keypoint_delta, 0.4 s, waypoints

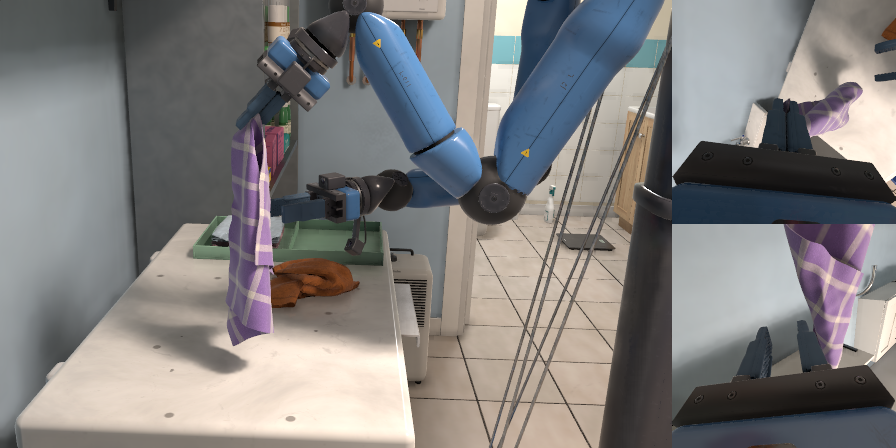R -80 299 1069, -84 4 -54, 55 -1 -84, 34. L -123 145 977, -67 74 2, 74 66 15, 6. Base. Camera 502, 1 29 96, 100 -2 0

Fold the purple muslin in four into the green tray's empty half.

R500498500499502500499502500 L500500500495496499504503501 B500500500
